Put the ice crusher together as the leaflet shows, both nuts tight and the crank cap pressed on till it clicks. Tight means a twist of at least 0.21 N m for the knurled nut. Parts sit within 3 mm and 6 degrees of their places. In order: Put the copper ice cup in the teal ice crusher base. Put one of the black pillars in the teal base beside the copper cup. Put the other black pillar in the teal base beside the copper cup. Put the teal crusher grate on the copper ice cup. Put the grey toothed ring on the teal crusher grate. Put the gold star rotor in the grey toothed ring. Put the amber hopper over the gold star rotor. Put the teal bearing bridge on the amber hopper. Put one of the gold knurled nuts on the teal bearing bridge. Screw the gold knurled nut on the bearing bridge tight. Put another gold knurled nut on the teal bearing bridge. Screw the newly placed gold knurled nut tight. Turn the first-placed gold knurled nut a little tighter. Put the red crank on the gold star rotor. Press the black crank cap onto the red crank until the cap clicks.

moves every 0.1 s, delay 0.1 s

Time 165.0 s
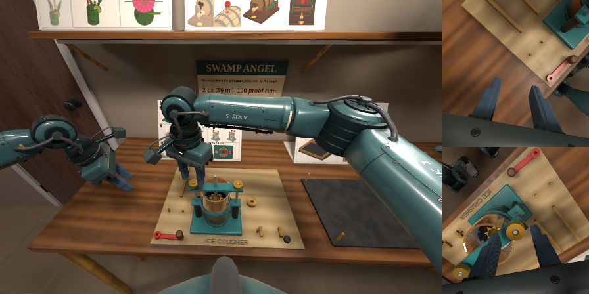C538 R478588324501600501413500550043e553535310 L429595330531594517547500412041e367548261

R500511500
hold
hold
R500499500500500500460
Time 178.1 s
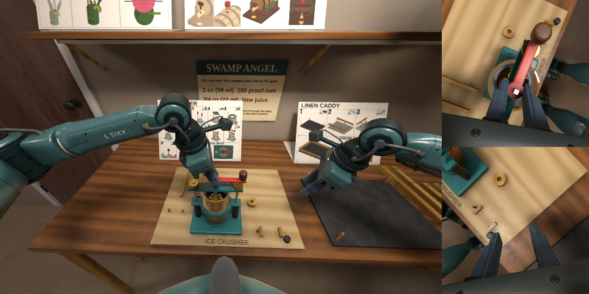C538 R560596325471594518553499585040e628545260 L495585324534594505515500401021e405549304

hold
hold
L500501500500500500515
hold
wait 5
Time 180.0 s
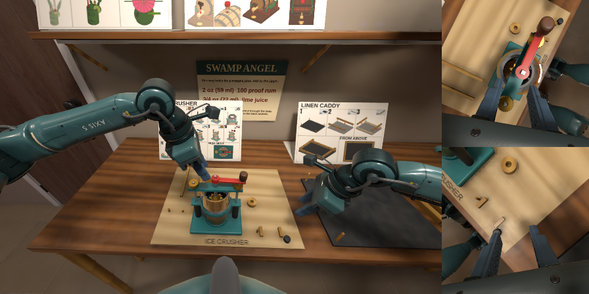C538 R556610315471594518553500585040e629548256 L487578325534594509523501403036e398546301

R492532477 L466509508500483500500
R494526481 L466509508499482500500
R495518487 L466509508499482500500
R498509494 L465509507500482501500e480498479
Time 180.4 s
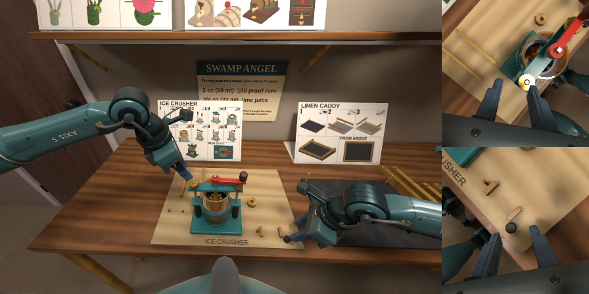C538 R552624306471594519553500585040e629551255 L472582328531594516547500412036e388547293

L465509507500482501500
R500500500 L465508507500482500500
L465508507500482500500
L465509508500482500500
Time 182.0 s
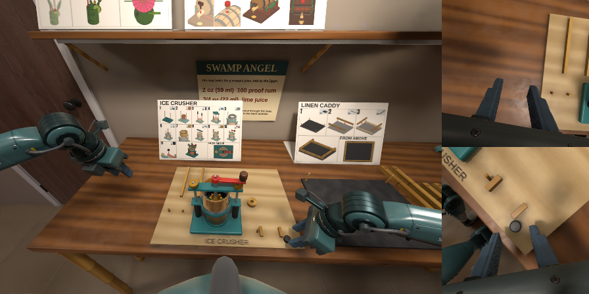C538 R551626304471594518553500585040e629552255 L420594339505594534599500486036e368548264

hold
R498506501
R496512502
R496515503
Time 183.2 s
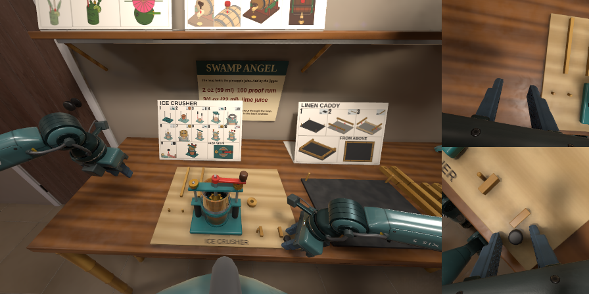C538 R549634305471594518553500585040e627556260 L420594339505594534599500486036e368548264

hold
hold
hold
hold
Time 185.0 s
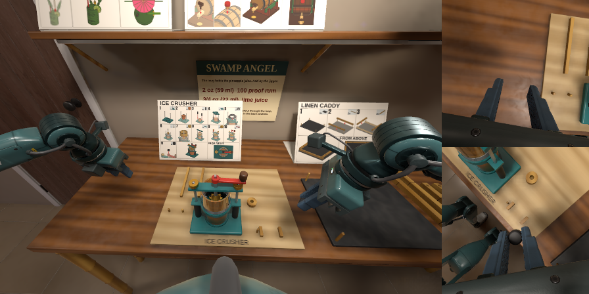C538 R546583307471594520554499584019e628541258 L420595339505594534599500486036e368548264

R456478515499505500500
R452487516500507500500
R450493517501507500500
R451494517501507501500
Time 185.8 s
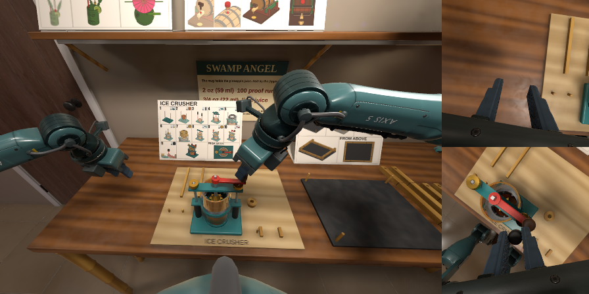C538 R509573319475594524568500573019e599531296 L420595339505594534599500486036e368548264

R476498508500503501500e476494512
R476499508500503501500e478493510
R477502508500503500500
R478505507500503500500
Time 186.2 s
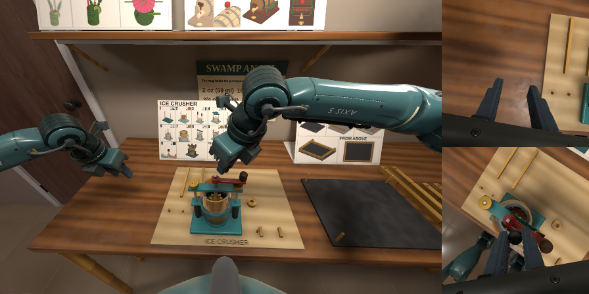C538 R498573323476594525572500570019e588529302 L420595339505594534599500486036e368548264

R486511505
R494515503501501500500
R499510501
hold
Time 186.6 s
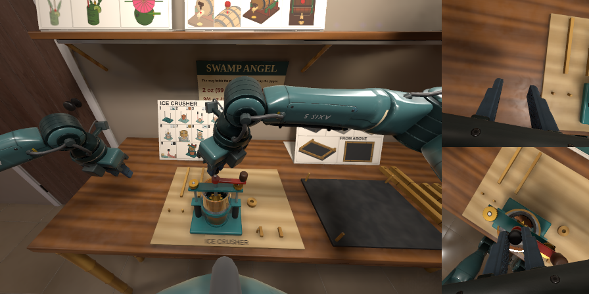C538 R493577324477594526573499568019e582530305 L420595339505594534599500486036e368548264

R500501500
hold
hold
hold
R500503499
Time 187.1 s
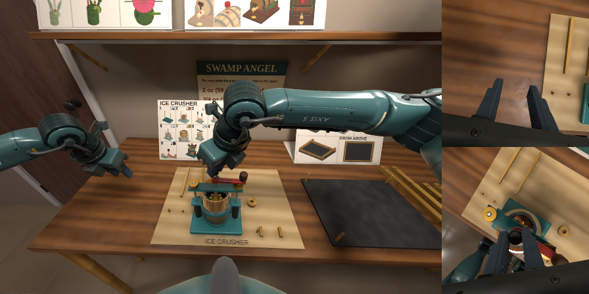C538 R493578324477594526573499568019e582530305 L420595339505594534599500486036e368548264

R501506499
R501506500
R500505501
R500504500
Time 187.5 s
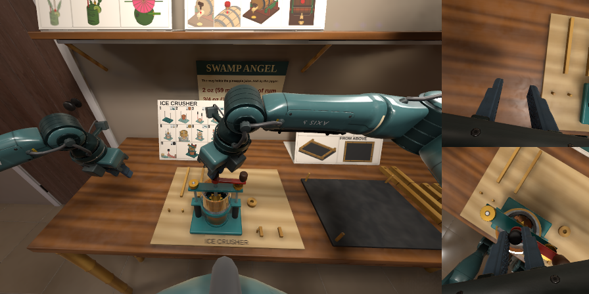C538 R493580324477594526573499568019e582531305 L420595339505594534599500486036e368548264

R500504500
R500504500
R500505500
R500507500
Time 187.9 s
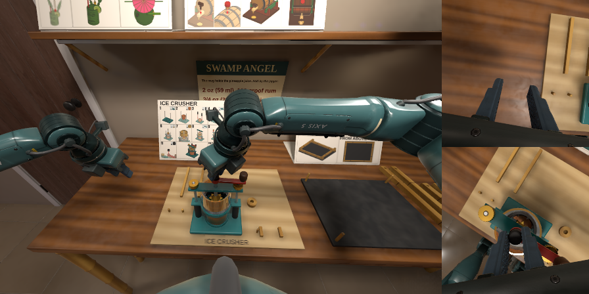C538 R493581324477594526573499568019e582532305 L420595339505594534599500486036e368548264

R500508500
hold
R500507500
hold
hold
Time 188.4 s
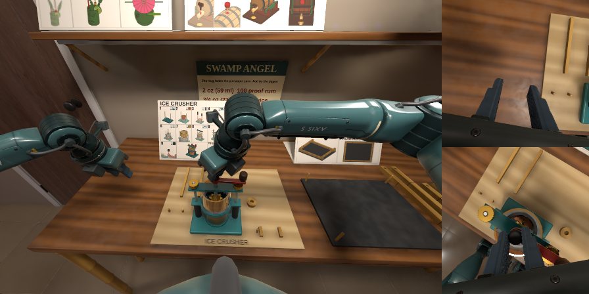C538 R493582324476593527573499568019e582533305 L420595339505594534599500486036e368548264

R500504500
R500501500
R500499500
R500498500
R500497500
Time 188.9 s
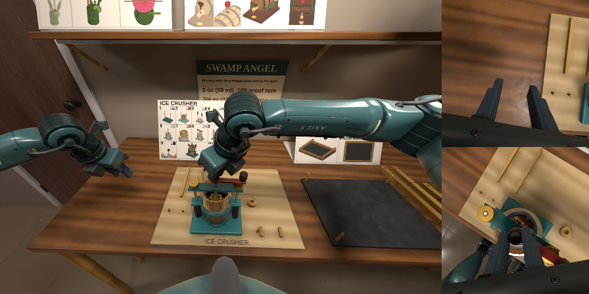C538 R493582324477594526573499568019e582533305 L420595339505594534599500486036e368548264

hold
hold
hold
R500501500
R500502500500500500515
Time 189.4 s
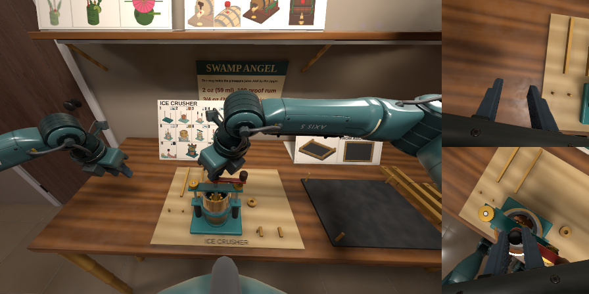C538 R493582324477594526573499568019e582533305 L420595339505594534599500486036e368548264

hold
hold
hold
R501499499
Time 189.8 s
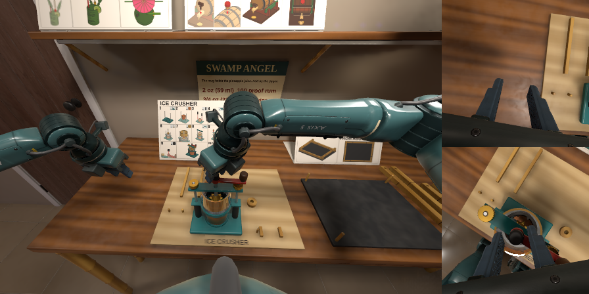C538 R493582324477594526573499568034e582533305 L420595339505594534599500486036e368548264

R504488496
R507474492
R509461489
R511456487
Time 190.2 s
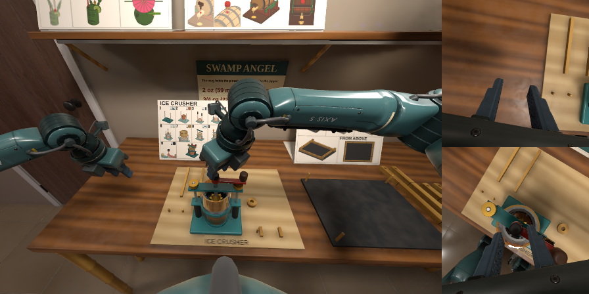C538 R495575322477594526573499568034e583530304 L420595339505594534599500486036e368548264

R510461489
R507472492
R503486496
R501496499
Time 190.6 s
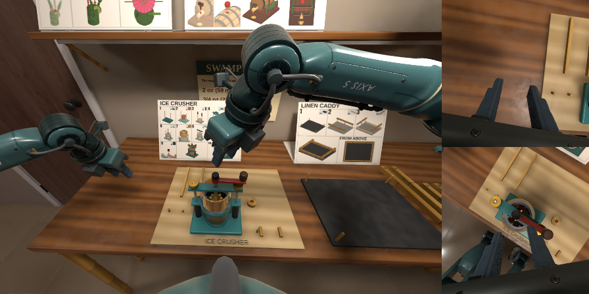C538 R499560318477594527573499568034e586523301 L420595339505594534599500486036e368548264

hold
hold
hold
hold
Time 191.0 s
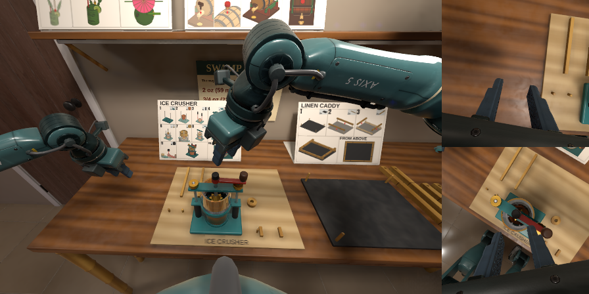C538 R499560318477594526574499568034e586522301 L420595339505594534599500486036e368548264

hold
hold
hold
hold
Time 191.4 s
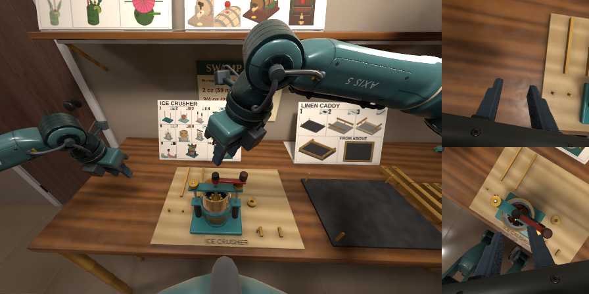C538 R499560318477594526574499568034e586522301 L420595339505594534599500486036e368548264

done
